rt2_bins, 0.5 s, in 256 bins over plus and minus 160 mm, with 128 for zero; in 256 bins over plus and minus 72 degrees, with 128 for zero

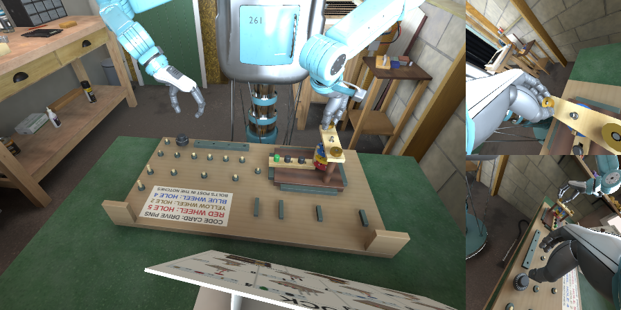R 436 -223 940, 0 0 -100, 18 98 0, 52, tips 15 13 124, 24 80 125, 7 80 125. L 476 181 950, 0 0 -100, 83 -56 0, 18, tips 15 -29 124, 24 -63 125, 6 -61 124. Base. Camera 1029 8 1306, -74 -12 -66, -14 99 -3

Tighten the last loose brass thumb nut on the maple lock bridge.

0 128 128 128 128 128 128 116 128 128 128 128 128 128 128 128 128 128 129 128 128 128 216 180 128 135 129 128 123 128 128 123 129 128 128 128
